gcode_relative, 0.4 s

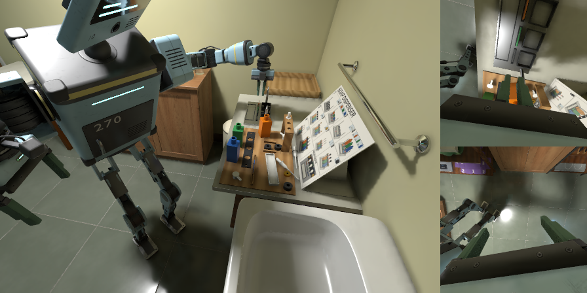R 363 -274 296, 10 12 -99, 75 -66 -1, 110. L 260 668 167, 9 -13 -99, 84 54 1, 14. Base. Camera 823 -210 657, -54 54 -64, 72 70 -1

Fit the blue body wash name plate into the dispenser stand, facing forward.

T2 G91 G1 X60.5 Y-88.8 Z3.7 A2.0 B1.1 C0.1 S14.3
